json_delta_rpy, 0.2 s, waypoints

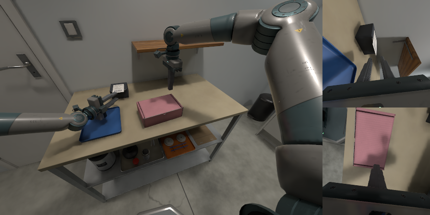R 688 -187 154, 0 0 -100, 98 19 0, 0. L 764 149 86, 85 -52 -12, 11 -5 99, 30. Base. Camera 140 -17 486, 74 -16 -65, -21 -98 0

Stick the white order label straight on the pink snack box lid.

{"right": {"position": {"x": 11.0, "y": -9.0, "z": 3.5}, "rotation": {"roll": -0.5, "pitch": 0.2, "yaw": -0.1}}, "left": {"position": {"x": 20.6, "y": 14.6, "z": -1.8}, "rotation": {"roll": 0.5, "pitch": -0.5, "yaw": 3.8}}, "base": {"forward": 0.0, "left": -0.1, "turn_left": 0.0}}
